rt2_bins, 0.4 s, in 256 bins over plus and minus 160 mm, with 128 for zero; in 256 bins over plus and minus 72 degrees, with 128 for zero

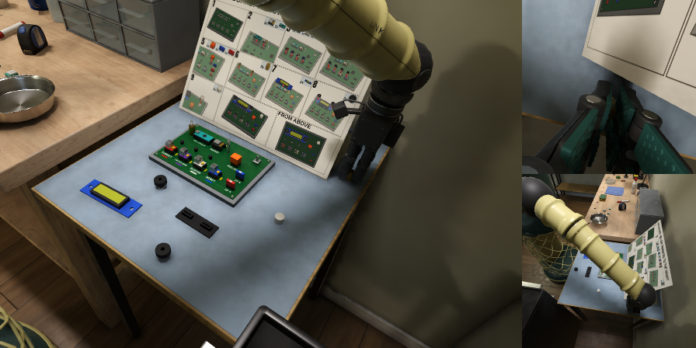R 979 -339 35, -3 5 -100, 95 30 -1, 7. Base. Camera 474 -585 494, 50 52 -70, 77 -63 9

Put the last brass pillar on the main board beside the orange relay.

0 128 128 136 128 128 128 255 128 128 128
